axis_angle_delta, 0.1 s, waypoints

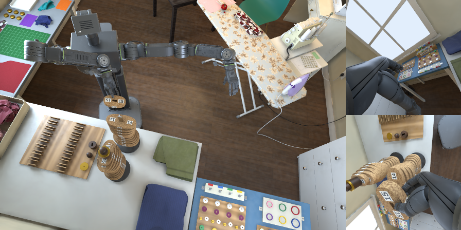R 402 86 516, 94 34 -7, -2 -16 -99, 17, tips 12 24 104, 18 53 105, 4 53 105, -10 53 102, -24 49 92. L 399 757 490, 30 3 -95, -95 -9 -30, 81, tips 13 10 103, 18 -89 104, 3 -90 105, -11 -90 102, -24 -88 86. Base. Camera 1013 237 1569, -40 14 -90, 15 98 8

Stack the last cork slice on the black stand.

right position: -0.8 4.3 0.7; rotation: 0.72 -0.23 -0.66 10.6; gripper: 0.2; thumb: 0.0 2.1 -0.8; index: 0.0 -1.1 -0.4; middle: -0.1 -0.6 -0.2; ring: 0.1 -0.4 -0.2; little: 0.0 0.1 0.0
left position: 0.0 -0.1 0.0; rotation: 0.01 0.85 -0.52 0.5
base: 0.0 0.0 0.0
